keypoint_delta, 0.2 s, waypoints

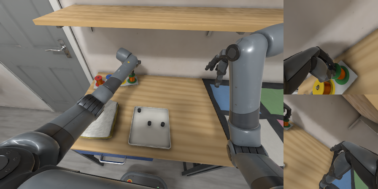R 325 308 385, 0 100 0, 15 0 99, 96, tips 17 -13 122, 29 106 123, 6 107 125, -18 107 121. L -78 505 673, 0 100 0, -7 0 -100, 12, tips 16 -31 123, 25 -59 125, 6 -60 124, -14 -43 56. Base. Head 9 49. Camera 1401, 0 75 66, 100 0 0

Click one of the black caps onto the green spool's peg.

R501501502499500499499501499 L503502500502500510500501487t504471488i499516493m500512494r500500500 B500500500 E501500
